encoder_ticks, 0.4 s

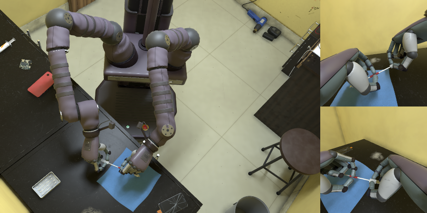R joints 34 30 33 96 133 -16 -128, 691 -184 62, 19 48 -86, 93 -36 0, 1, tips 17 29 122, 17 52 123, 7 38 65, -9 37 57, -23 35 52. L joints 124 -67 112 84 122 52 -74, 710 -126 56, 18 -58 -79, -85 31 -42, 0, tips 16 -30 123, 18 -47 123, 7 -37 66, -9 -37 57, -23 -35 52. Torso joints 436. Camera 1081 -174 1282, -47 16 -87, 4 99 16
2440,2387,2422,3143,3562,1865,590,1,17,29,122,17,52,123,7,38,65,-9,37,57,-23,35,52,3459,1283,3323,3000,3439,2636,1207,0,16,-30,123,18,-47,123,7,-37,66,-9,-37,57,-23,-35,52,436

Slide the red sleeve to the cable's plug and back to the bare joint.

2439,2386,2421,3143,3561,1865,590,0,17,33,120,18,47,120,7,37,66,-9,37,57,-23,35,52,3440,1309,3309,3027,3421,2644,1210,26,14,-12,122,15,-72,123,7,-34,76,-9,-34,66,-22,-32,61,436
